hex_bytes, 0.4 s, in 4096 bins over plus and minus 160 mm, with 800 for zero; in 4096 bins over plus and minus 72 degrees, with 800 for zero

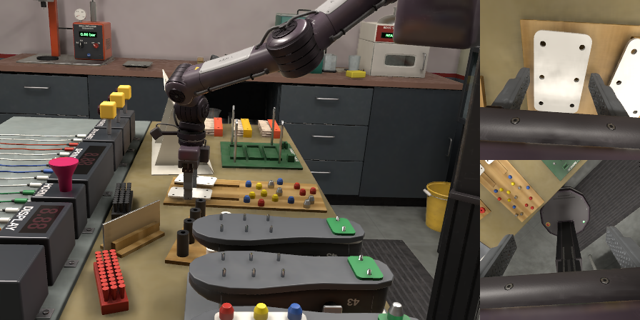R 225 -103 1371, 0 100 0, 58 0 81, 110. L -103 458 1119, 0 100 0, 4 0 100, 72. Base. Camera 487, 2 32 95, 100 -5 0

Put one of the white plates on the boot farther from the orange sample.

8008008008008008000008048028128008008007E4800800800
